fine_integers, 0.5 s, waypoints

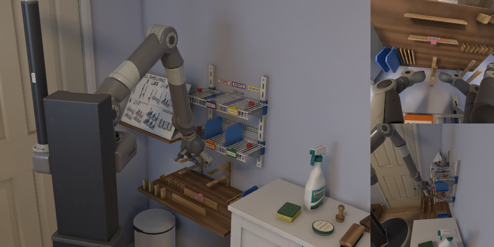R 576 -245 208, 37 -19 -91, 46 89 0, 29, tips 0 -27 158, 30 125 157, 0 25 160, -30 125 156. Base. Camera -1366 -697 1131, 91 25 -34, 26 -97 0
57632,-24484,20773,6453,26455,-1402,2854,0,-2710,15804,3034,12473,15701,0,2474,16043,-3034,12508,15642,0,0,0

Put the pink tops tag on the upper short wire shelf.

58901,-24746,4310,7158,26064,-1618,2850,0,-2748,15816,3034,12435,15755,0,2485,16035,-3034,12494,15684,2,-1,-1
